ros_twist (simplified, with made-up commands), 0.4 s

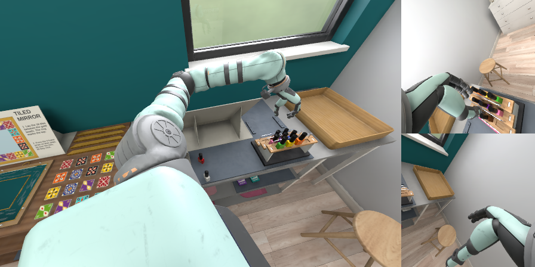R 494 -200 558, 0 0 -100, 100 0 0, 81, tips 13 -10 103, 18 89 104, 3 90 105. L 520 255 310, 5 -1 -100, -69 73 -4, 30, tips 13 -18 105, 17 -61 106, 3 -60 106. Base. Head 60 48. Camera 65 68 674, 29 58 -76, 86 -50 -6

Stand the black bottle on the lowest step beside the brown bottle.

right_twist: {linear: {x: -0.001, y: 0.002, z: 0.001}, angular: {x: 0.00, y: 0.00, z: 0.00}}
right_gripper: {position: 0.081}
right_thumb: {thumb_x: 0.000, thumb_y: 0.000, thumb_z: 0.000}
right_index: {index_x: 0.000, index_y: 0.000, index_z: 0.000}
right_middle: {middle_x: 0.000, middle_y: 0.000, middle_z: 0.000}
left_twist: {linear: {x: -0.119, y: 0.208, z: 0.010}, angular: {x: 0.00, y: 0.01, z: 0.90}}
left_gripper: {position: 0.030}
left_thumb: {thumb_x: 0.000, thumb_y: 0.000, thumb_z: 0.000}
left_index: {index_x: 0.000, index_y: 0.000, index_z: 0.000}
left_middle: {middle_x: 0.000, middle_y: 0.000, middle_z: 0.000}
cmd_vel: {linear: {x: 0.000, y: 0.000}, angular: {z: 0.000}}
head: {pan: 0.00, tilt: 0.00}
